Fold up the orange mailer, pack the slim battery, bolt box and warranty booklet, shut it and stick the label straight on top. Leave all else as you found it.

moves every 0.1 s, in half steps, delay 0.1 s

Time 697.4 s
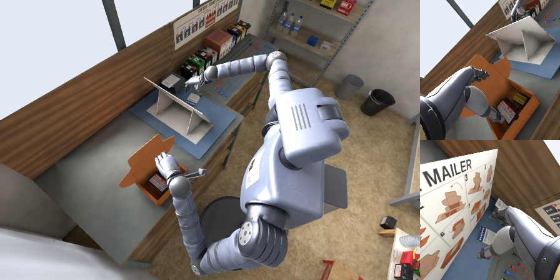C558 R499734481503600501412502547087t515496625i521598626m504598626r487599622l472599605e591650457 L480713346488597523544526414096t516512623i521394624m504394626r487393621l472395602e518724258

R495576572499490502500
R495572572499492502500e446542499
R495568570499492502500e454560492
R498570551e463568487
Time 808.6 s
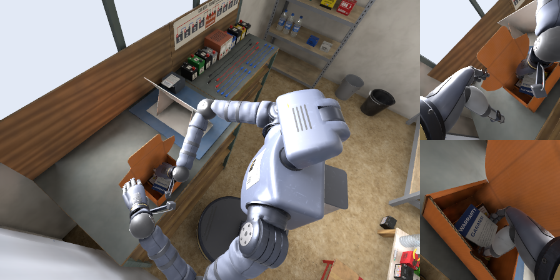C558 R468761354504598518407498536069t515503625i523587625m506587625r490543556l478542551e517681406 L454712315488597523544526414096t516512623i521394624m504394626r487393621l472395602e514715235

hold
hold
R502516501
Rt502517500m500493500
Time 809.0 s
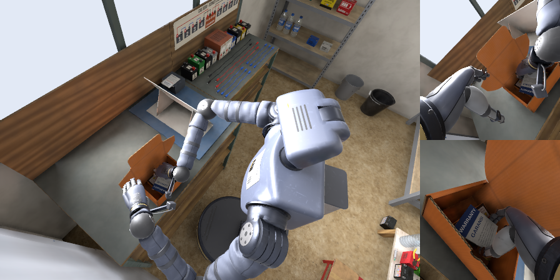C558 R468761354504598518407497536069t514503624i523586625m506587625r490543556l478542551e517681406 L454713315488597523544526414096t516512623i521394624m504394626r487393621l472395602e514715235

hold
R496502501500500500500
hold
hold
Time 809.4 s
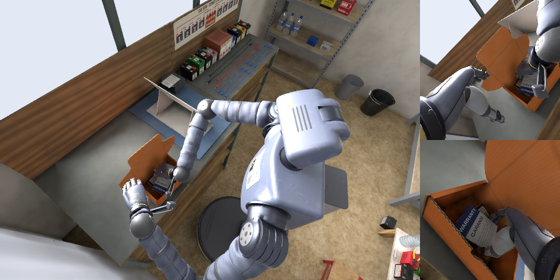C558 R468761354502598518407496536069t515503625i524587626m506587625r490543556l478542551e517681406 L453713315488597523544526414096t516512623i521394624m504394626r487393621l472395602e514716235

hold
hold
R500500500500500500500
hold
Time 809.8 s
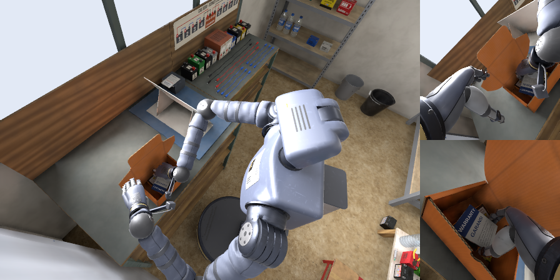C558 R467761354503598518407496536069t515503625i524587626m506587625r490543556l478542551e517681406 L453713315488597523544526414096t516512623i521394624m504394626r487393621l472395602e514715235

hold
hold
Rt501514500i499493500m500494499
Rt500506500i500497500m500497500
Rt500499500i500501500m500501500
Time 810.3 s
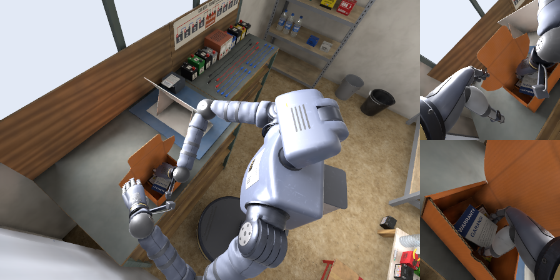C558 R467761354502598518407496536070t515503624i524587626m506588625r490543556l478542551e517681405 L453713315488597523544526414096t516512623i521394624m504394626r487393621l472395602e514715235

Rt500498500i500502500m500502500
Rt500497500i500503500m500503500
Rt500497500i500504500m500504500
Rt500496500i500507500m500507500r500498503l501498502
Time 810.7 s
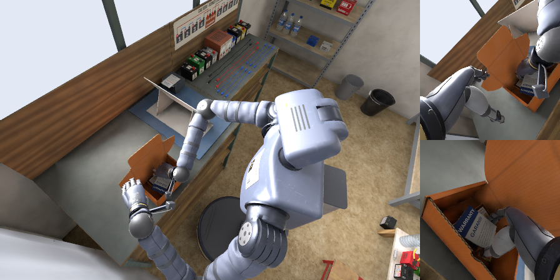C558 R467761354503598518407496536078t515499624i524591626m506591625r490543556l478542551e517681406 L453713315488597523544526414096t516512623i521394624m504394626r487393621l472395602e514715235

Rt500498500r500497504l501498503
Rr500499505l501498506
Rr500500503
Rr500500502l500499503
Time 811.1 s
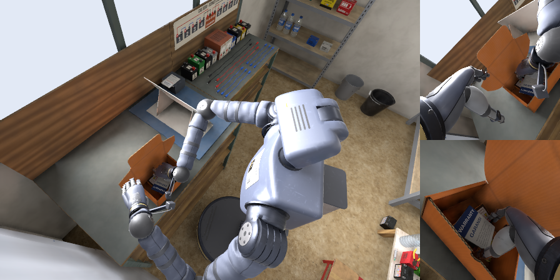C558 R467761354503598518407496536084t515497624i524596626m506596625r490541561l479539556e517681406 L453713315488597523544526414096t516512623i521394624m504394626r487393621l472395602e514715235

Rr500500502l500500502
Rr500500502l500500502
Rr500500502
Rr500500502l501500502
Rr500500502
hold
Rr500499501
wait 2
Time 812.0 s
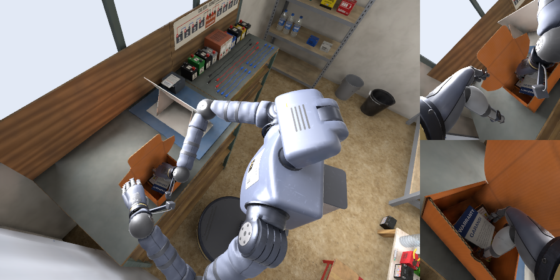C558 R467761354503598518407496536084t515497624i524596626m506596625r490540566l479539560e517681406 L453713315488597523544526414096t516512623i521394624m504394626r487393621l472395602e514715235

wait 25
R502494501498500492500
R505486503
R502466501499500496500
R500446500
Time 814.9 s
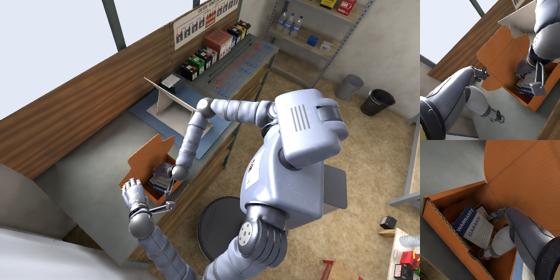C558 R468757354506598517407500536084t515497624i524596626m506596625r490540566l479539560e516679407 L453713315488597523544526414096t516512623i521394624m504394626r487393621l472395602e514715235

R504434499499498504500e495464520
R513432496494494510500e499462527
R523440492492490515500
R526452491490488517500
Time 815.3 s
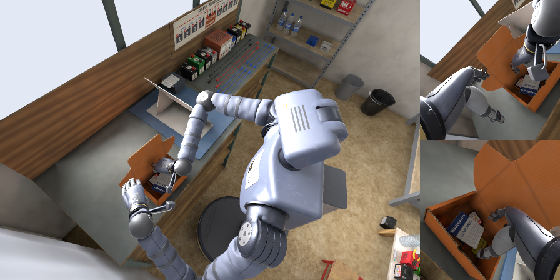C558 R471742353497599512405493531084t515497624i524596626m506596625r490540566l479539560e517672413 L453713315488597523544526414096t516512623i521394624m504394626r487393621l472395602e513716235

R519472493493492512500
hold
hold
hold
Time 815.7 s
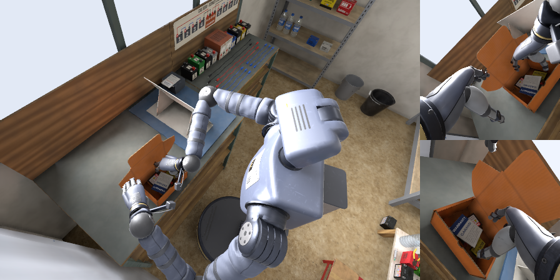C558 R472740352493599510405490529084t515497624i524596626m506596625r490540566l479539560e518671416 L453713315488597523544526414096t516512623i521394624m504394626r487393621l472395602e513716235

hold
hold
hold
hold
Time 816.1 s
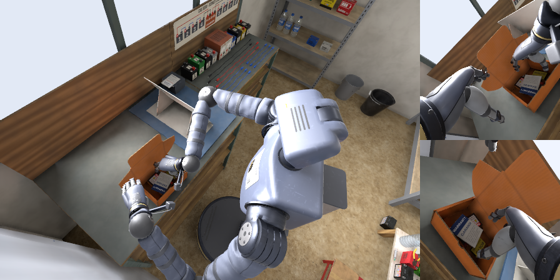C558 R472740352493599510405490529084t515497624i524596626m506596625r490540566l479539560e518671416 L453713315488597523544526414096t516512623i521394624m504394626r487393621l472395602e513716235

hold
R500500500
Rt500499500i500501500
Rt500497500i499504500m500503500r500499506l500499502
Rt500494499i498507499m499506500r499503529l501496516
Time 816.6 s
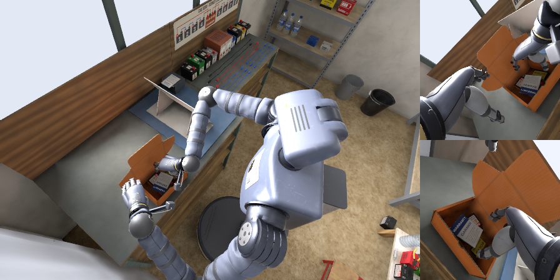C558 R472740352493599510405490529086t515496624i524598626m506597625r490539567l479539560e518671416 L453713315488597523544526414096t516512623i521394624m504394626r487393621l472395602e513716235

Rt500492499i498508499m498508500r497531552l498514541
Ri498506499m498507500r497564548l493549545
Rm499505500r498563526l492562528
Rr500534506l494547505
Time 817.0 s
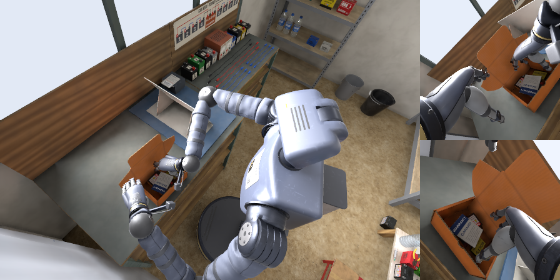C558 R472740352493599510405490529096t515488623i521606624m504606626r487599623l472588609e518671416 L453713315488597523544526414096t516512623i521394624m504394626r487393621l472395602e513716235

Rr501514498l499523494
Rl500509495
Rl500508496
hold
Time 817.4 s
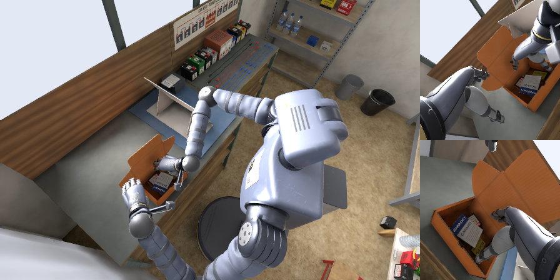C558 R472740352493599510405490529096t515488623i521606624m504606626r488606622l472601604e518671416 L453713315488597523544526414096t516512623i521394624m504394626r487393621l472395602e513716235

hold
hold
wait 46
R529466492 L529500492
R555432482e495474504 L555500482
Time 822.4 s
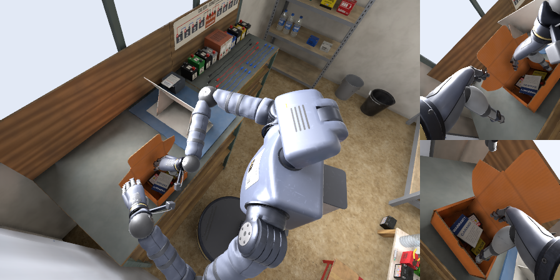C558 R475737351493599510405491529096t515488623i521606624m504606626r488606622l472604602e518671416 L455713314489597523544526414096t516512623i521394624m504394626r487393621l472395602e515716233

R566418477e491470498 L569498479
R564424478e490474494 L564498478
R540454487e492482494 L538500487
R512484497
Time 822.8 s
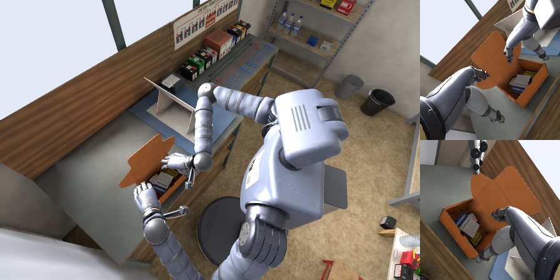C558 R487723347492599510405490529096t515488623i521606624m504606626r488606622l472604602e516665415 L467713310488597523544526414096t516512623i521394624m504394626r487393621l472395602e524717227

L497502503
hold
hold
hold
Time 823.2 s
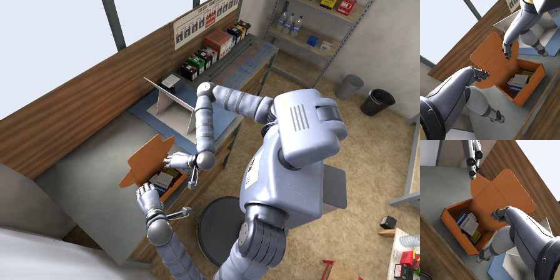C558 R486722348493599510405490529096t515488623i521606624m504606626r488606622l472604602e516665415 L467713311488597523544526414096t516512623i521394624m504394626r487393621l472395602e524717227

R504498499 L503498497
R502500499
L500500500
R500500500
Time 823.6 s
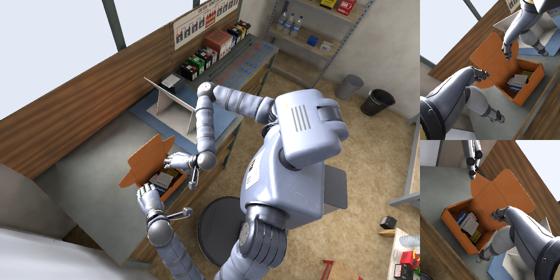C558 R487722347493599510405490529096t515488623i521606624m504606626r488606622l472604602e516665415 L468713310488597523544526414096t516512623i521394624m504394626r487393621l472395602e524716227

hold
hold
hold
hold
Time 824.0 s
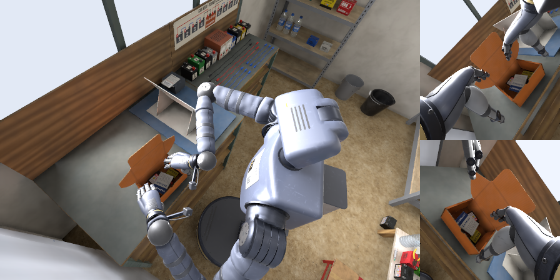C558 R487722347493599510405490529096t515488623i521606624m504606626r488606622l472604602e516665415 L468713310488597523544526414096t516512623i521394624m504394626r487393621l472395602e524716227

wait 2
B500500494
B500500479
L501500502 B500500460
L502500506 B500500446
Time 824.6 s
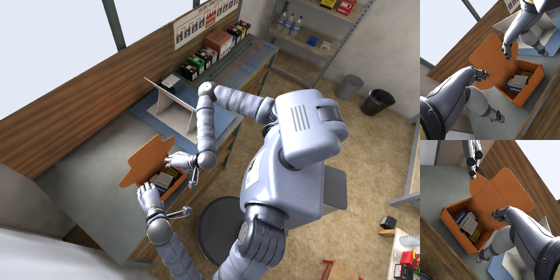C558 R488722351493599511406490533096t515488623i521606624m504606626r488606622l472604602e522665419 L468713315489597524540526412096t516512623i521394624m504394626r487393621l472395602e519716231

R502500506 B500500440
B500500440
B500500447
B500500461
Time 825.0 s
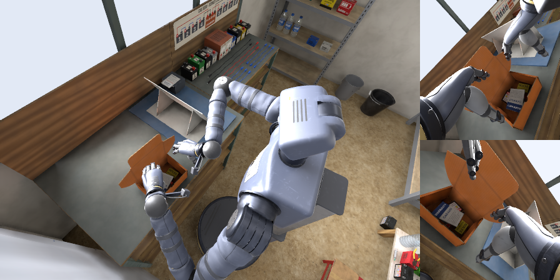C558 R496722368495599511413490549096t515488623i521606624m504606626r488606622l472604602e542665429 L470713337494597525524526406096t516512623i521394624m504394626r487393621l472395602e505717244

B500500479
hold
L499500496
R499500498
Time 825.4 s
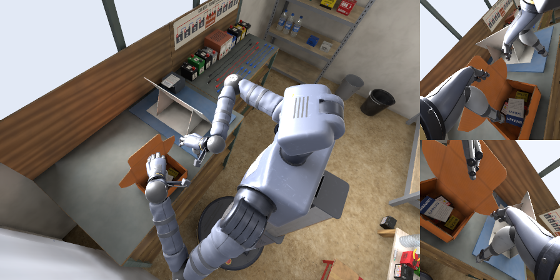C558 R500722373496599512416490554096t515488623i521606624m504606626r488606622l472604602e546665431 L471713343495597525519526405096t516512623i521394624m504394626r487393621l472395602e502717247

hold
R500500500
hold
hold
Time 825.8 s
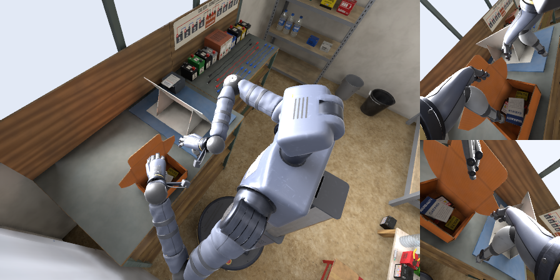C558 R499722373496599512416490554096t515488623i521606624m504606626r488606622l472604602e546665430 L471713343495597525519526405096t516512623i521394624m504394626r487393621l472395602e502717247

hold
hold
hold
hold
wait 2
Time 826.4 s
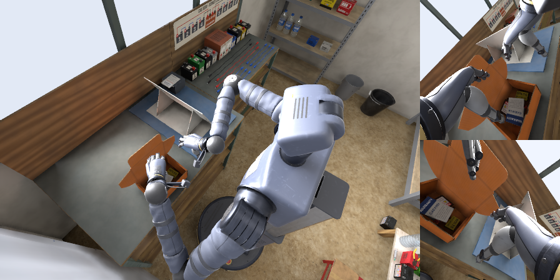C558 R499722373496599512416490554096t515488623i521606624m504606626r488606622l472604602e546665430 L471713343495597525519526405096t516512623i521394624m504394626r487393621l472395602e502717247

hold
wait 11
R488476495499484502500 L504514505510492506500t499490502i500507502m500507500r500508500l500505503
R476452490497470505500 L505528511521482509500i500512502m500512500r500513500l500509505
R474442491497464505500 L508532512526480511500t500491501i500511501r500513500
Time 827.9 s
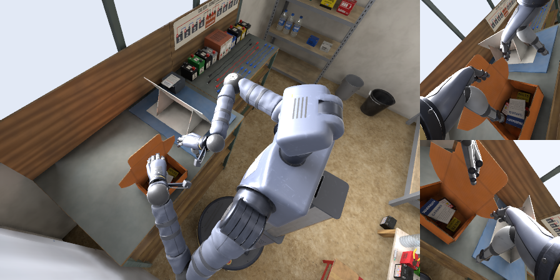C558 R496717372493599510411489544096t515488623i521606624m504606626r488606622l472604602e547661432 L471716344490594532524534409090t515505624i521400626m505400626r487400621l472399604e510720246

R474444491497464505500 L509532510525480514500t500495500i500503500m499504500r500506500l500507503
R472444489495464505500e520454521 L507532510524478512500t500496500i500502500m499504500r500503500
R472444489495464505500 L506534513524478512500i500501500m500501500
R473444491497464505500 L506534513524480512500t500486501i500508501m500505500
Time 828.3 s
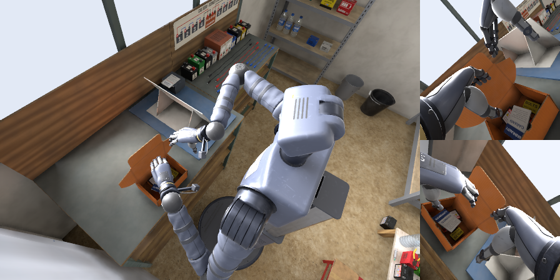C558 R490705369487599505403487518096t515488623i521606624m504606626r488606622l472604602e551652437 L472723347476585547534552422078t515499625i521406626m504406626r487407621l472406607e532726246

R473446491497464505500 L508534512524480512500t500499500i500500499m500500499
R472446489495466505500 L508534512524480512500t500489500i500503500m500503500
R469448494495468505500 L506534513524480512500t500506499i500498499m500499500
R451472512497480503500e510486507 L506534513524480512500m500501500
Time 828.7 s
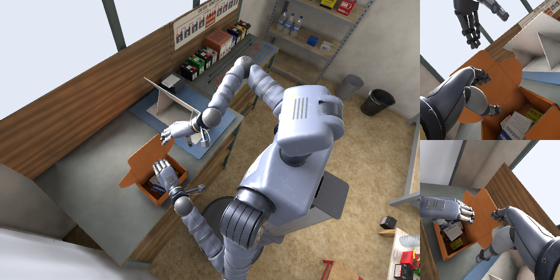C558 R484693367483599499402483492096t515488623i521606624m504606626r488606622l472604602e556646440 L473730350461573556539569438068t515491625i521409626m504408625r487407621l472406607e551727249

R433496529e498492499 L502532516524480512500m500499500
R429514535 L482522526520488511500
R434522531 L462512534515496510500
R454542521 L450506537513500511500
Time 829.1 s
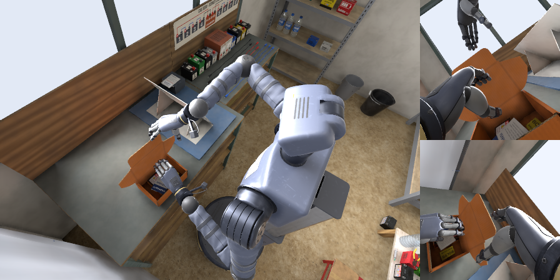C558 R469694373483599498402483490096t515488623i521606624m504606626r488606622l472604602e554647439 L469734356449560562538580453075t515498624i521408625m504408625r487407621l472406607e552728253

R479554508 L454504536513500511500
R509540487 L473500522508500508500
R528514473501500502500
R538504466
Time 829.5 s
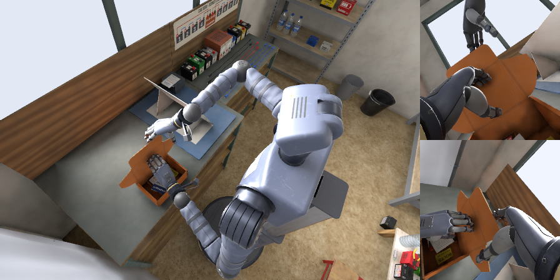C558 R469702372483599498402483490096t515488623i521607624m504607626r488606622l472604602e553652438 L462734361446553566533585459075t515498624i521408625m504408625r487408621l472406607e543729255

R540506466e497504497
R535512469i501499501e498502499 Lr501498501
R534518472i502498501
R534526472 Lr500496501
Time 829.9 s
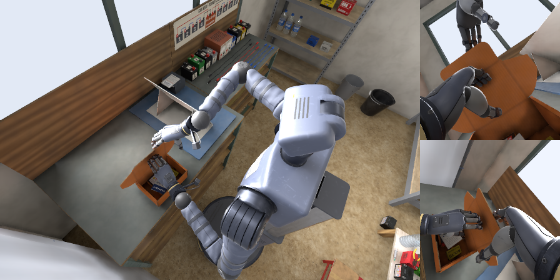C558 R477705365482598498402482490096t515488623i520609623m504607626r488606622l472604602e552654438 L463734360446552566533585459075t515498624i521408625m504409625r488410621l472406607e543729255

R530530475i503495502 L499502502
R527534478 L504512499r500495500
R520536482i503495502 L507522496m500498500
R515540487i503495502 L507530496m500499500r500496500
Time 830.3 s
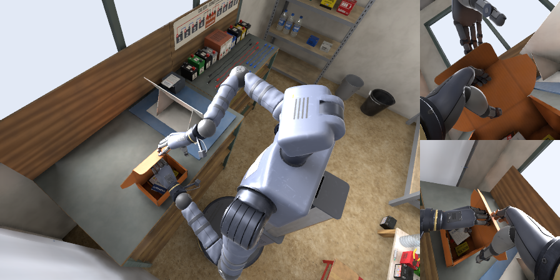C558 R483712360482598498402482490096t515488623i521606624m504607626r488606622l472604602e552660437 L465737359446552566533585459076t515498624i521408625m504407625r488407622l472406607e544729253

R512542492 L505532496m500501500
R507544496i501497501e498518494 L505532495m500501500
R502542499e498516494 L510526491497500497500r499499500
R497536503i499500500m500499500 L530508475489500489500r500501500
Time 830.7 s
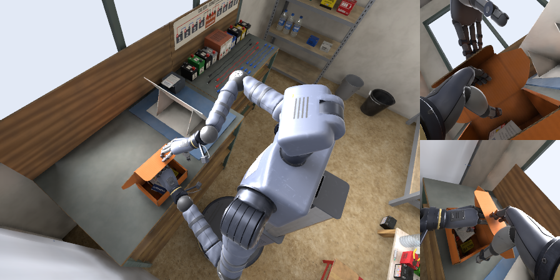C558 R484719359481598498402481490096t515488623i523603625m504607625r488606622l472604602e552664436 L466742358446553565533585459076t515498624i521408625m504408625r488405622l472406607e543728251

R495532505i498503499 L551488459478500481500r500502500
R494534510 L561474450473500478500
R493538512m500495502 L555474451473500478500
R489542511m500492503r500498501 L531482470484500486500m500496499r500501500
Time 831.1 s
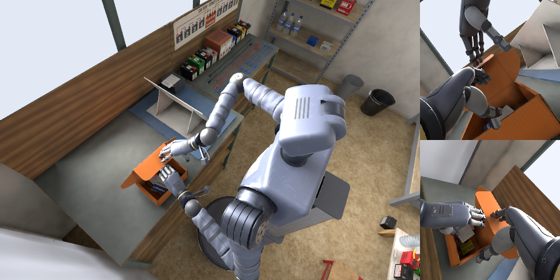C558 R483724360480598498403480489096t515488623i521605624m504607625r488611620l472604602e553668436 L480739347457573553546568443075t515498624i521408625m504409625r488407622l472406607e563724250

R488524510m500497501r499495502 Lm500498500
R499480502m500500501r499495502
R510436497m500502500r499495502 L498502501
R510420512r499496501e504442515 Lm500501500
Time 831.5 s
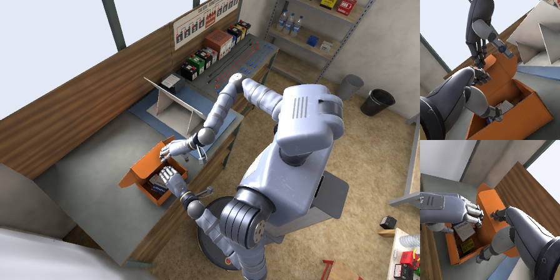C558 R483716361482598498402482489096t515488623i521605624m504606626r487606622l472604602e552665436 L479739347458574552547567443076t515498624i521408625m504407625r488407622l472406607e566723250

R508428535r499500500e522438527 Lm500501500
R516458566500500500500r500502499e556460545
R531488587499500502500e585484553 L501500502498500501500
R539502595499500504500e599494551 L501500502
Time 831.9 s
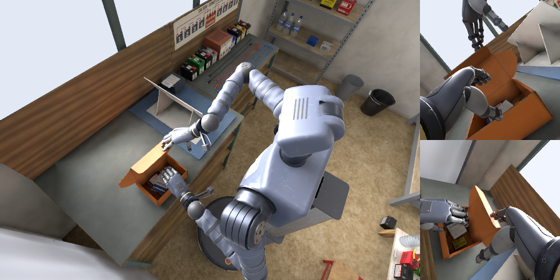C558 R487709373482598498402481490096t515488623i521605624m504607626r487607622l472604602e564656445 L480739346458574552547567442076t515498624i521408625m504408625r488407622l472406607e566723250

R537502587499500504500e597492543
R525502551e560498523
R508500514e518498505
hold
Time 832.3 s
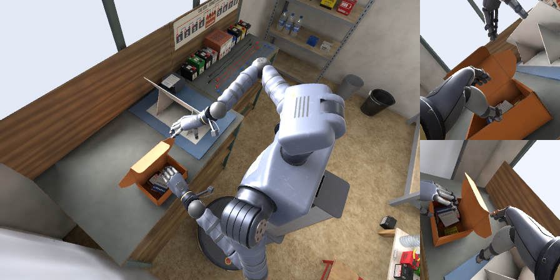C558 R492709385479598497403479490096t515488623i521605624m504607626r487607621l472604602e577655451 L480739347458574552547567442076t515498624i521408625m504408625r488407622l472406607e566723250

R495500497
hold
hold
R501500504 L501500504
